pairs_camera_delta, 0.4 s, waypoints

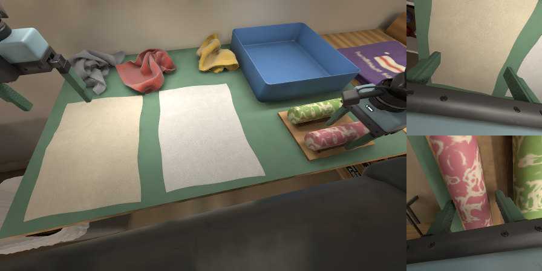R 376 -5 415, 0 54 84, -23 -82 52, 69. L -310 -75 319, 0 53 85, 98 -18 11, 110. Base. Head -12 58. Camera 383, 0 -53 -85

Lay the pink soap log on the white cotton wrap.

R: grip=-12 | base forward=+0 left=+0 turn_left=+0.0 | head pan=+0.1 tilt=-0.1
